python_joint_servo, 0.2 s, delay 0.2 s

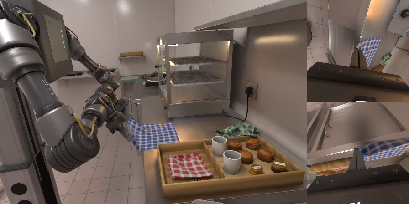R joints 25 26 -77 123 -12 -100 96, 371 -108 63, 53 -7 -85, 12 99 0, 2. L joints 34 31 -80 123 -43 -87 29, 399 119 64, 61 -7 -79, 78 -9 62, 2. Torso joints 944. Base. Camera 363 -861 456, 16 94 -30, 98 -19 -7
right.servo_j([0.430, 0.458, -1.342, 2.155, -0.216, -1.750, 1.680])
right.gripper.move(0.002)
left.servo_j([0.596, 0.540, -1.401, 2.150, -0.748, -1.522, 0.512])
left.gripper.move(0.002)
torso.move(0.944)
base.move(0.000, 0.000, 0.000)

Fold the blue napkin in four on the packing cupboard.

right.servo_j([0.397, 0.448, -1.262, 2.165, -0.167, -1.754, 1.563])
left.servo_j([0.496, 0.533, -1.233, 2.159, -0.700, -1.522, 0.319])
left.gripper.move(0.000)
